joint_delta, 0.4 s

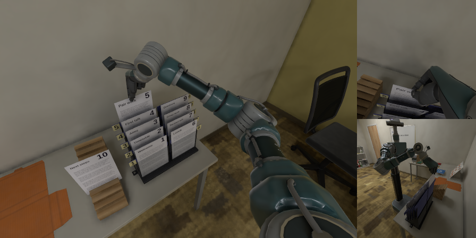R joints 65 43 -47 97 50 -79 52, 652 -157 404, 10 24 -96, 99 -13 7, 0, tips 15 40 124, 17 50 125, 7 45 63, -10 42 56, -22 41 51. Torso joints 825. Base. Camera 126 -47 771, 62 -37 -69, -52 -86 0

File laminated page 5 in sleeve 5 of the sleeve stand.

R468508478503478539512501t503511496i502489495m500500500r499501500l500500500 B500500500
